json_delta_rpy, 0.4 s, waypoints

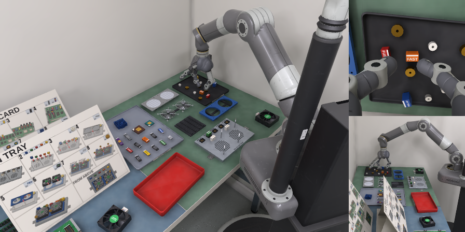R 700 114 73, -1 -3 -100, 87 49 -3, 27, tips 0 -26 176, 30 125 157, 0 24 178, -30 125 157. Base. Camera -482 576 885, 75 -19 -63, -27 -96 -3

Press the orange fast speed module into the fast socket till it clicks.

{"arm": {"position": {"x": 12.8, "y": -2.2, "z": -12.7}, "rotation": {"roll": -0.2, "pitch": -0.5, "yaw": -3.3}, "thumb": {"thumb_x": 0.0, "thumb_y": 0.1, "thumb_z": 0.1}, "index": {"index_x": 0.0, "index_y": 0.4, "index_z": -0.2}, "middle": {"middle_x": 0.0, "middle_y": -0.3, "middle_z": -0.1}, "ring": {"ring_x": 0.0, "ring_y": 0.4, "ring_z": -0.2}}}
